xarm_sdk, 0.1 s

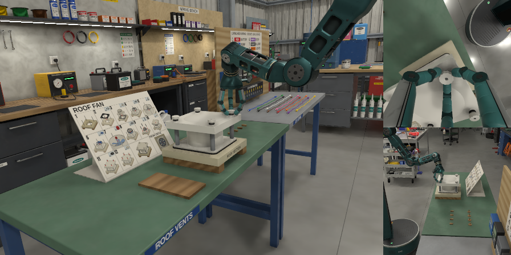R 483 -279 988, 0 0 -100, -16 99 0, 26, tips 0 -22 152, 17 10 152, -19 11 152. Base. Camera 383 877 1233, 22 -94 -26, -98 -21 -6
arm.set_servo_cartesian([483.2, -279.2, 988.0, 179.8, 0.3, -171.0])
arm.set_gripper_position(148)
arm.move_thumb(0.0, -22.2, 152.3)
arm.move_index(16.8, 9.7, 152.2)
arm.move_middle(-19.0, 10.9, 152.5)
base.move(0.0, 0.0, 0.0)

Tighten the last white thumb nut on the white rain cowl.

arm.set_servo_cartesian([484.1, -280.2, 988.3, 179.9, 0.0, -198.3])
arm.set_gripper_position(45)
arm.move_thumb(0.0, 6.3, 136.8)
arm.move_index(-13.7, -8.3, 129.1)
arm.move_middle(12.1, -7.1, 129.9)
